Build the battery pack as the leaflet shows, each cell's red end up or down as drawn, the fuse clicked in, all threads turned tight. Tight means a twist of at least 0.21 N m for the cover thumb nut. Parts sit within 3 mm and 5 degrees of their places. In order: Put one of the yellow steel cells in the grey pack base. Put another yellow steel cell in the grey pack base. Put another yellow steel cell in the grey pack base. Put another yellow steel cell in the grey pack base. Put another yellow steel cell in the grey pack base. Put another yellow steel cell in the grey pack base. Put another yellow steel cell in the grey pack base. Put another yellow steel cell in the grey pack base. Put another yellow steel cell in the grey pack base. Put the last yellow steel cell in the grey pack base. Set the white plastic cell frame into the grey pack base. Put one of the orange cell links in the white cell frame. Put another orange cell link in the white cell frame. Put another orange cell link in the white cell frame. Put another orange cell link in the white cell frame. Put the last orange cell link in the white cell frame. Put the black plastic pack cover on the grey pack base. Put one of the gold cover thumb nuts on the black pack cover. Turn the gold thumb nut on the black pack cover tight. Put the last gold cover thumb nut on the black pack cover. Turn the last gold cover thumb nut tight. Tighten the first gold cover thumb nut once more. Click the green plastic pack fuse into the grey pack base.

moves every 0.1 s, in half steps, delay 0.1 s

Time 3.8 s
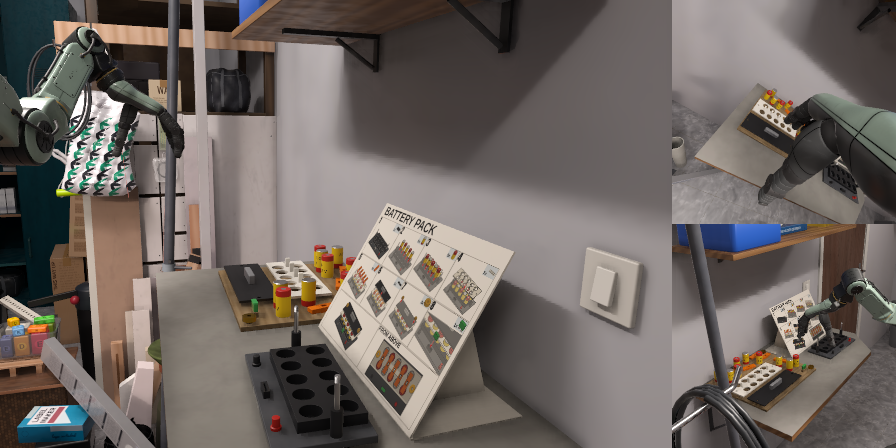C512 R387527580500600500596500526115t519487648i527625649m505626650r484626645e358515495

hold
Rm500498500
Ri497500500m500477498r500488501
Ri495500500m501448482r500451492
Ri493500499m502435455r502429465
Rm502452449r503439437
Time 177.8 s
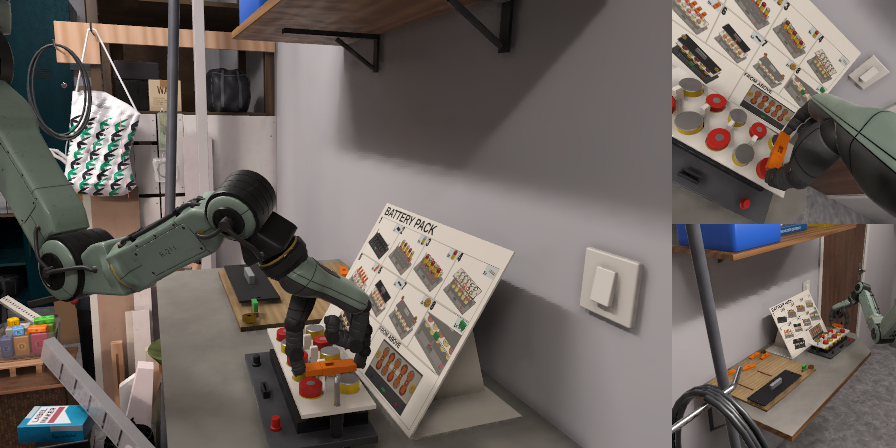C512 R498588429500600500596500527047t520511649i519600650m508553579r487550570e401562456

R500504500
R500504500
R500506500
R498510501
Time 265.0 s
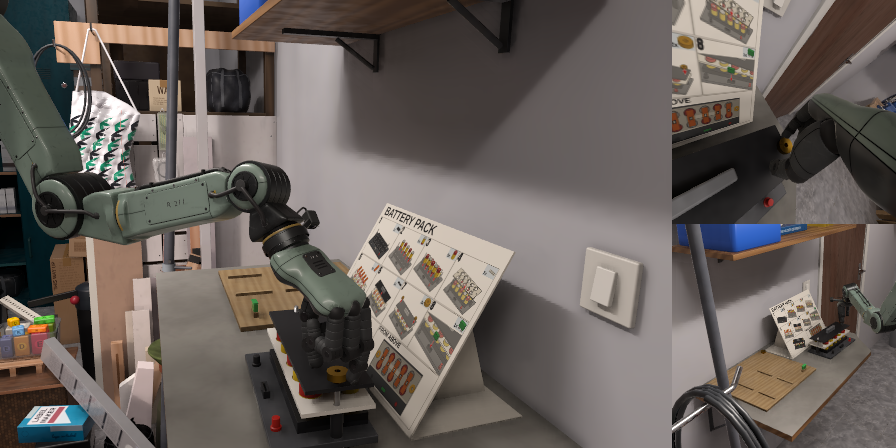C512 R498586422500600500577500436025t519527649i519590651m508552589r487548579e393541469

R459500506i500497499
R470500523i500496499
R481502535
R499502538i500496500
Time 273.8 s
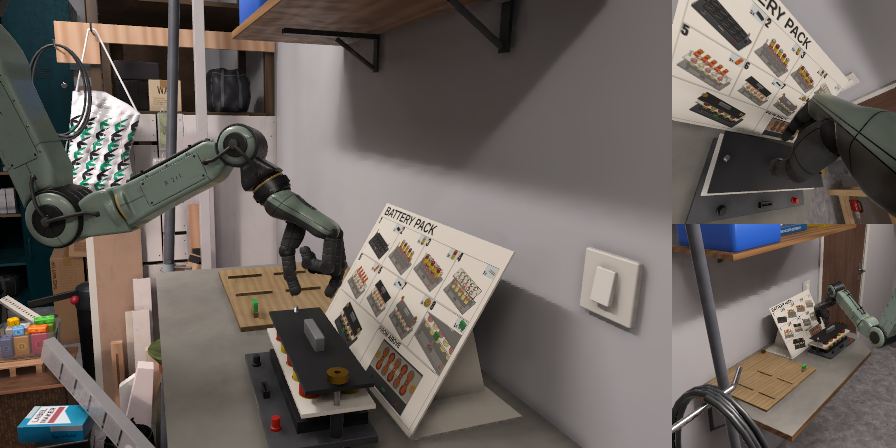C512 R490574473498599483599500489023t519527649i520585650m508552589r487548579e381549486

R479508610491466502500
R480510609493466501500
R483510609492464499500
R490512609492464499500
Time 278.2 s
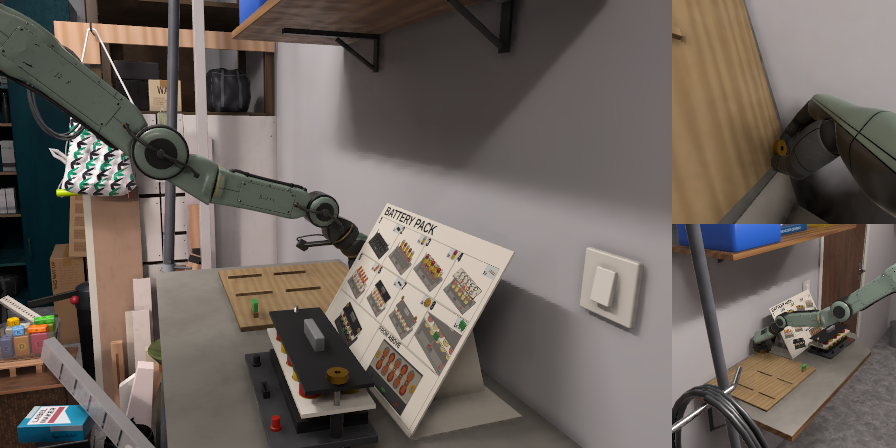C512 R527607546531591471568500573013t519534649i520580650m508552589r487548579e416522512

Ri501491498
R496492498500500500500t501507499i501493499m500500496r500500497
R489474496m500500496r500500497
R485460497t501508498m500500496r500500497
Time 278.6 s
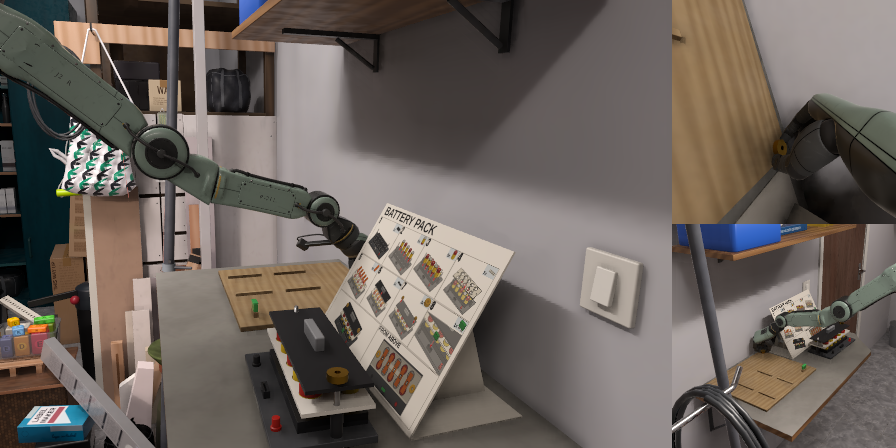C512 R527607546531591471568500573011t519535648i520579649m508552585r487548575e415523512

R477460493t501509498i501492498m500500496r500501497
R463470488t501510498i501491498m500500496r500501497
R452478484500502500500t501511497i501489497m500500496r500501497
R445480482t501512497i501488497m500501497r500501497
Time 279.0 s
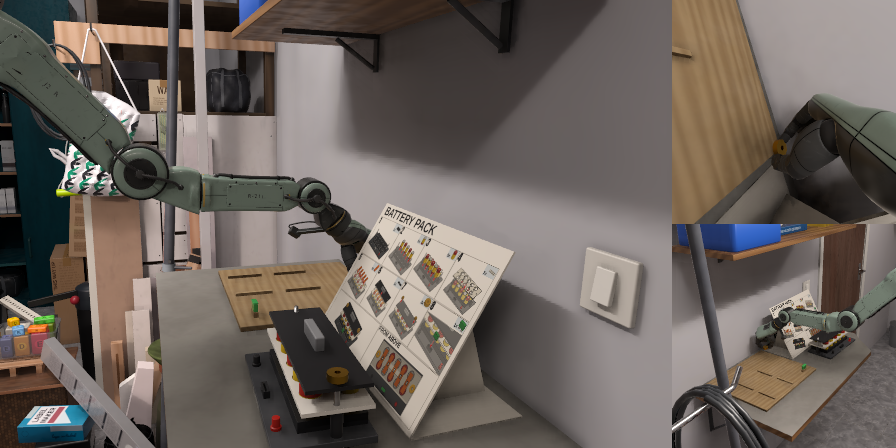C512 R521599544531591472568500574011t519536648i520579650m508552580r487549571e405533509

R437478478i502488497m500501498
R430478471498502501500m500502498r500501498
R423476463t502511497i502489497r500502499
R418472452498504501500i501490498
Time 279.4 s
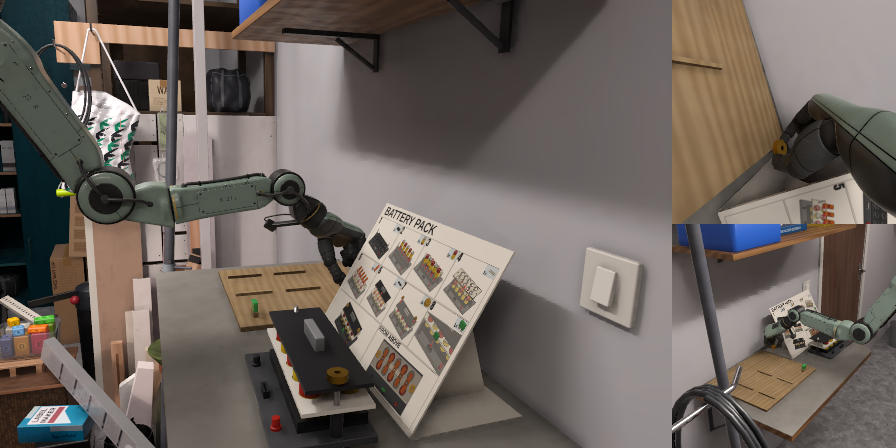C512 R508594539531591471569499573011t519536648i521579650m508553577r487550568e391543504

R416470441t502510498
R423468430500504503500
R436468421t501509498i501490498
R453468410498504501500t501508498i501492498
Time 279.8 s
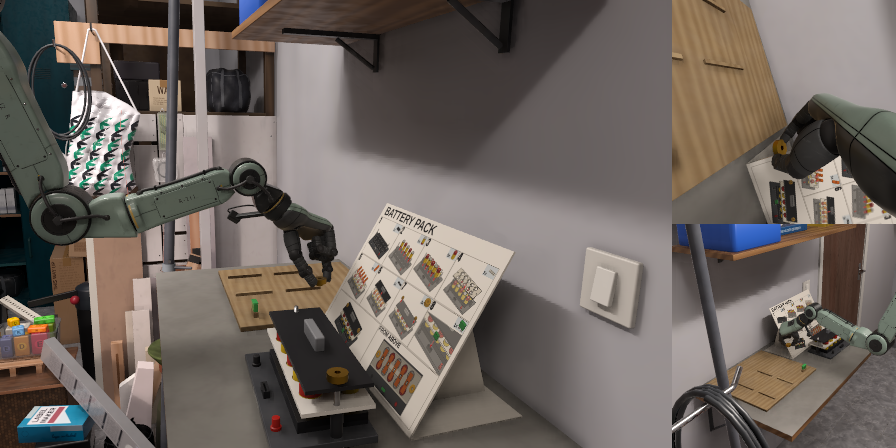C512 R490587527531591471570499571012t519536649i520579650m508554576r487552568e373551497

R470470402t501507498i501493498
R486472397t501506499i501495499
R496474394500504503500t501505499m500500501r500499501
R501476393t501507499m500500502
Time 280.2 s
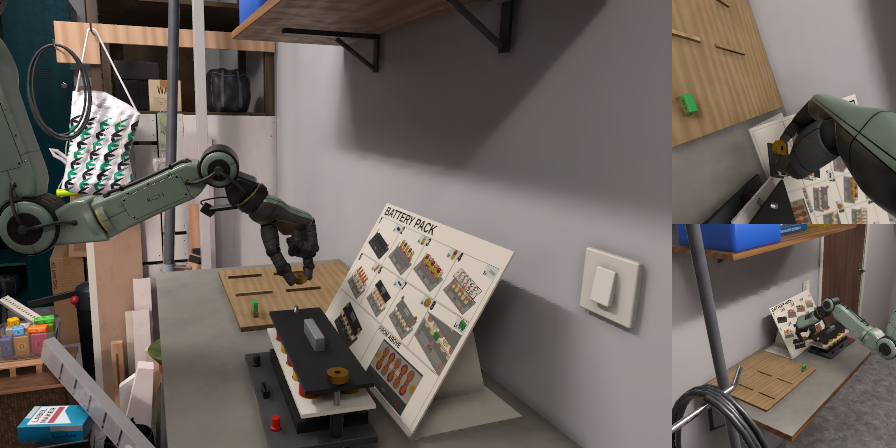C512 R482580506530591471571499570012t519535649i520579650m508554576r487552568e365553491

R503490406
R502522438t501506499
R500538470497502500500t501505499i500495499r500500501
R498524491t501504499i500496499m500499502r500499502
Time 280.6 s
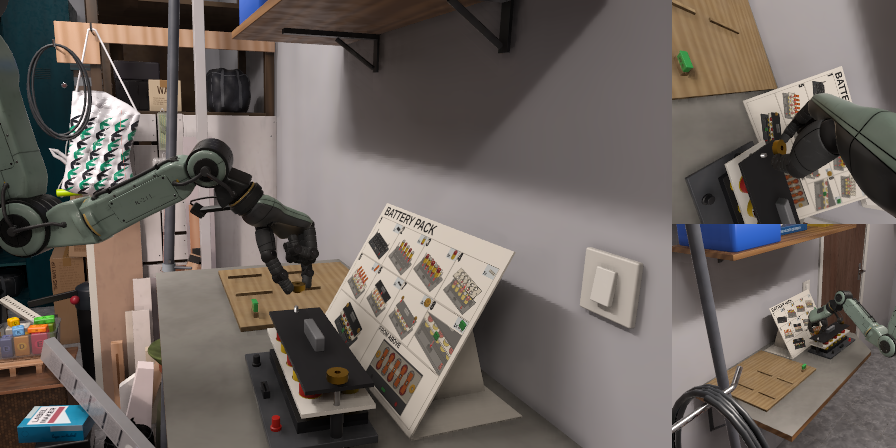C512 R482579487529591471572499569012t519536649i521579650m508554577r487551569e366553487

R500506500t501503499i500497499m500499503r500499503
Rm500499504r500499503
hold
hold
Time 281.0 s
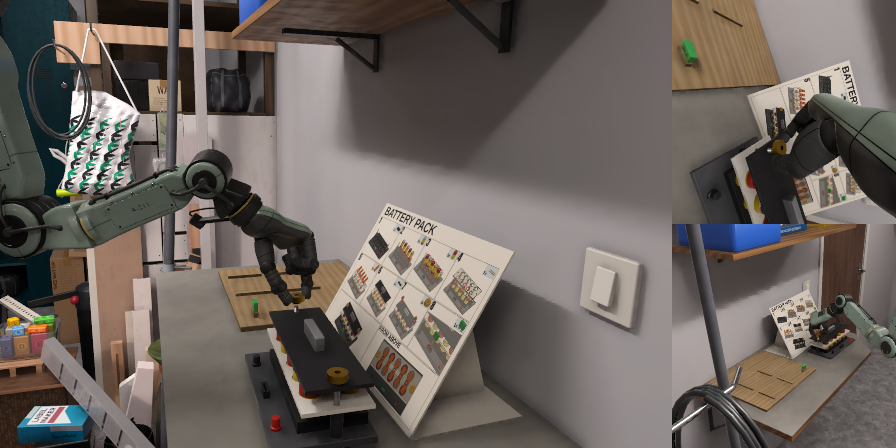C512 R482582486529591470572500569012t520535649i520580650m508553580r487550571e365554487

Ri500496499r500500501
Rt500504499
hold
R499500498501500502500t501505499i501495499r500500499
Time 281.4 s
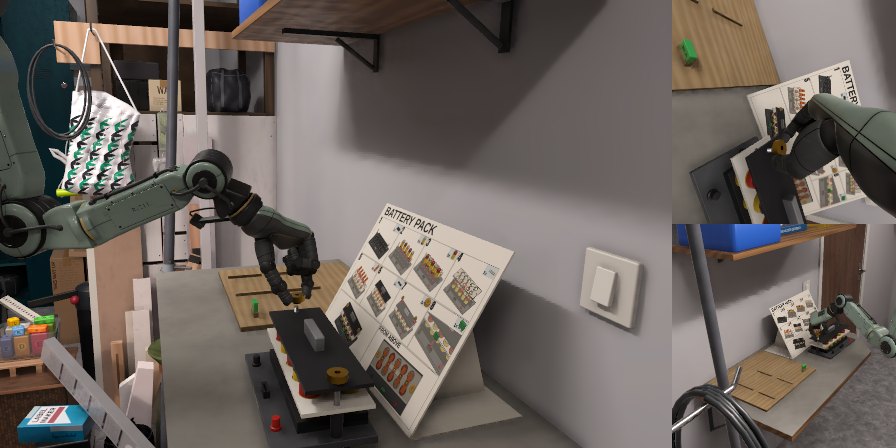C512 R482582486529591469572500569012t520535649i520579650m508553581r487550573e365554487

R499502498m500500499
R500504497501500502500
R499504498t500505499r500500499
R499504498
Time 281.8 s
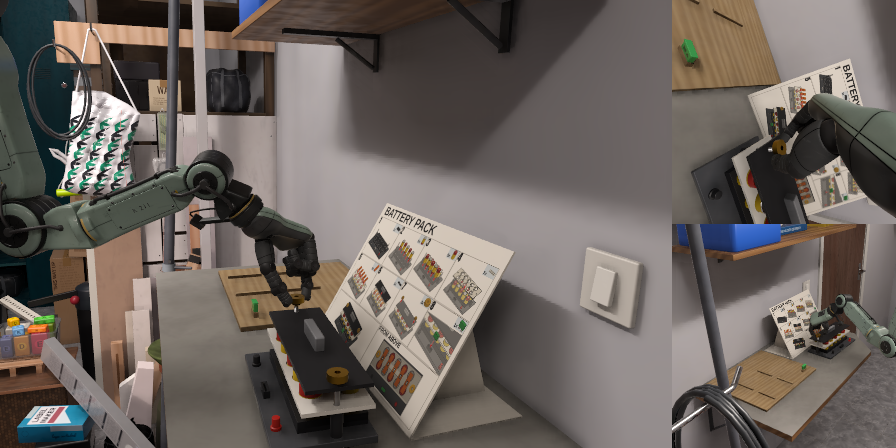C512 R482583485528591470572500569012t520535649i521579650m509553581r487550572e365553487

R500506500
R500506500
R500506500
R500506500
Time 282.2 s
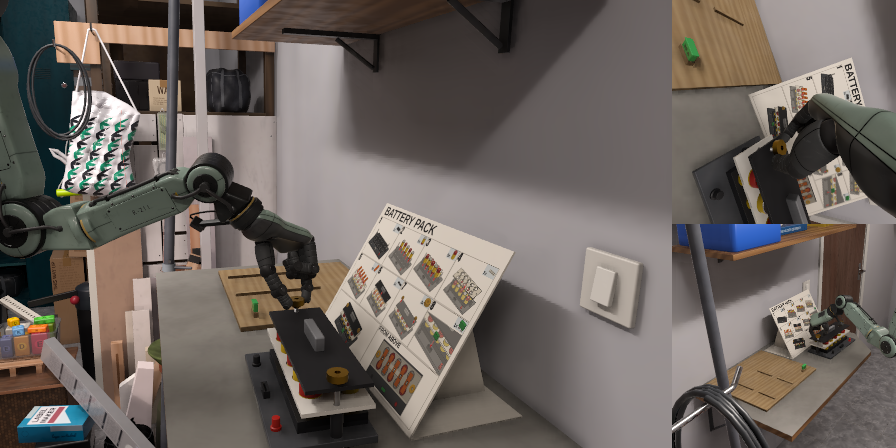C512 R482584485528591470572500569012t519535649i521579650m509553581r487550571e365554487

R500506500
R498504501500506500500t501505499
R500502503500520500500
R501500502500532500500i500496499
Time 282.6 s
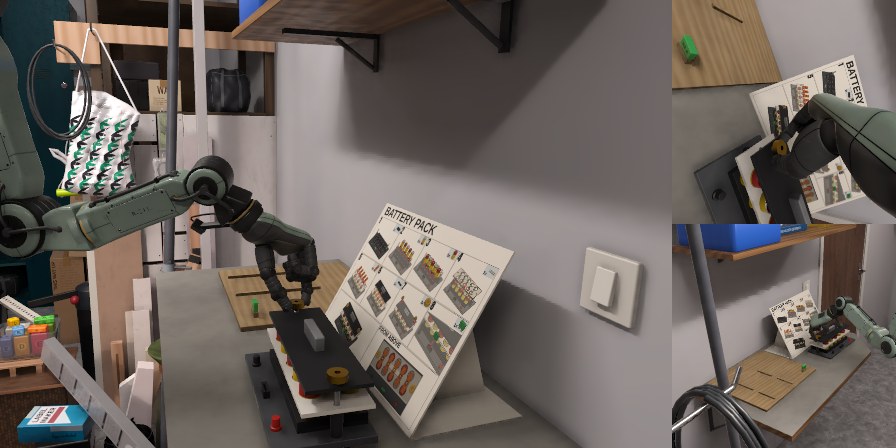C512 R482585485527591469575500566012t519535649i521579650m509552581r487550571e364554487

R501500502500536500500
R501500502500530500500m500501499r500500499
R501500502500516500500t502505499
hold
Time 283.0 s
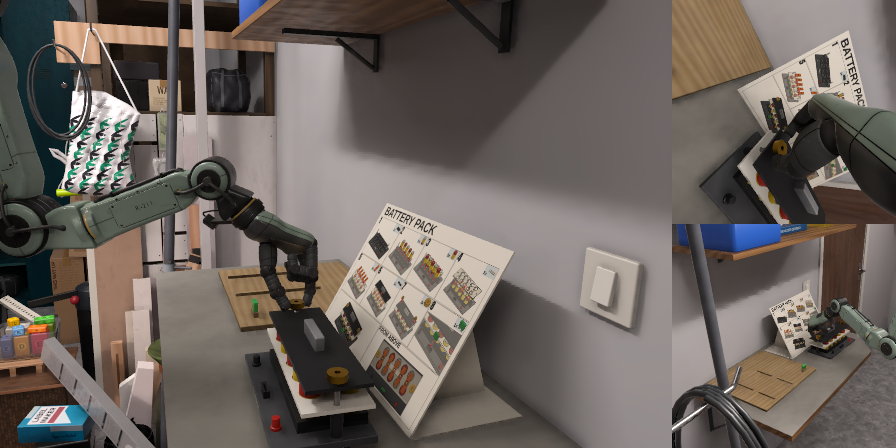C512 R482586486519591464588500547011t519535649i520579650m509553580r487550571e364554489

hold
Rt501504499i500497500r500500501
Rt500502500i500499500
Rt500499500i500500499r500500499
Ri500501500r500500499
Rt500499500i500501500
Rt500499500i500501500
Rt500497500i499502500
Rt500493500i499505500m500500502r500499502
